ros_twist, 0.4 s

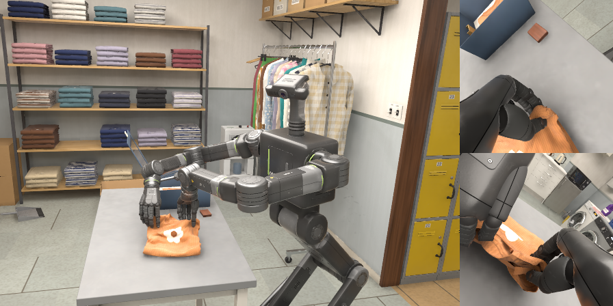R 520 -184 65, 6 21 -98, 40 89 22, 4, tips 16 36 125, 25 53 127, 3 56 126, -13 48 122, -28 49 109. L 389 -127 65, 7 24 -97, 31 92 25, 5, tips 16 -36 124, 23 -56 126, 4 -57 126, -13 -52 122, -27 -51 109. Base. Camera 982 1107 713, -50 -83 -26, -86 51 4

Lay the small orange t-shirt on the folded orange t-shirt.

right_twist: {linear: {x: 0.002, y: 0.005, z: 0.012}, angular: {x: -0.02, y: 0.01, z: 0.02}}
right_gripper: {position: 0.000}
right_thumb: {thumb_x: 0.000, thumb_y: 0.000, thumb_z: 0.000}
right_index: {index_x: 0.000, index_y: -0.003, index_z: 0.000}
right_middle: {middle_x: 0.000, middle_y: 0.000, middle_z: 0.000}
right_ring: {ring_x: 0.000, ring_y: 0.000, ring_z: 0.000}
right_little: {little_x: 0.000, little_y: 0.000, little_z: 0.000}
left_twist: {linear: {x: 0.000, y: 0.006, z: 0.012}, angular: {x: -0.02, y: -0.01, z: 0.00}}
left_gripper: {position: 0.000}
left_thumb: {thumb_x: 0.000, thumb_y: 0.000, thumb_z: 0.000}
left_index: {index_x: 0.000, index_y: 0.000, index_z: 0.000}
left_middle: {middle_x: 0.000, middle_y: 0.000, middle_z: 0.000}
left_ring: {ring_x: 0.000, ring_y: 0.000, ring_z: 0.000}
left_little: {little_x: 0.000, little_y: 0.000, little_z: 0.000}
cmd_vel: {linear: {x: 0.000, y: 0.000}, angular: {z: 0.000}}
